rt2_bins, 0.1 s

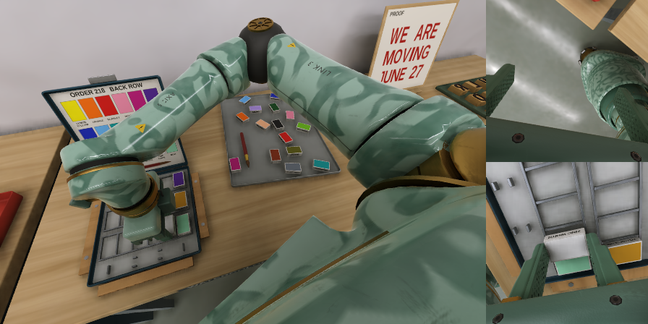R 371 -1 39, 0 -1 -100, 92 -38 0, 43. L 324 403 193, 0 0 -100, 0 -100 0, 110. Base. Head -39 53. Camera 162 -47 436, 47 -38 -80, -63 -78 0

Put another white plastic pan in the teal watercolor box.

0 128 128 126 128 128 128 186 128 128 128 128 128 128 0 128 128 128 128 128
